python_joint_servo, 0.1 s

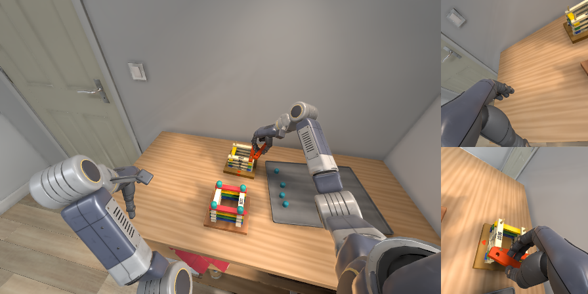R joints 39 61 -32 63 56 -89 -40, 611 -325 149, -1 0 -100, 79 62 -1, 13, tips 15 33 124, 23 60 126, 6 61 125, -10 43 56, -22 42 51. L joints -39 45 36 120 -25 -116 -23, 456 143 203, 0 0 -100, -99 12 0, 96, tips 15 12 123, 21 -106 124, 4 -106 125, -13 -107 122, -28 -104 102. Torso joints 534. Base. Camera 116 -23 625, 75 -19 -64, -24 -97 0
right.servo_j([0.688, 1.058, -0.552, 1.099, 0.982, -1.553, -0.706])
right.gripper.move(0.013)
right.move_thumb(0.015, 0.033, 0.124)
right.move_index(0.023, 0.060, 0.126)
right.move_middle(0.006, 0.061, 0.125)
right.move_ring(-0.010, 0.043, 0.056)
right.move_little(-0.022, 0.042, 0.051)
left.servo_j([-0.685, 0.787, 0.631, 2.088, -0.441, -2.019, -0.407])
left.gripper.move(0.096)
left.move_thumb(0.015, 0.012, 0.123)
left.move_index(0.021, -0.106, 0.124)
left.move_middle(0.004, -0.106, 0.125)
left.move_ring(-0.013, -0.107, 0.122)
left.move_little(-0.028, -0.104, 0.102)
torso.move(0.534)
base.move(0.000, 0.000, 0.000)

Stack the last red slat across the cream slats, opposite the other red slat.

right.servo_j([0.550, 1.161, -0.549, 0.888, 1.037, -1.514, -0.845])
right.gripper.move(0.000)
right.move_thumb(0.017, 0.052, 0.118)
right.move_index(0.022, 0.050, 0.122)
right.move_middle(0.006, 0.053, 0.121)
right.move_little(-0.021, 0.041, 0.051)
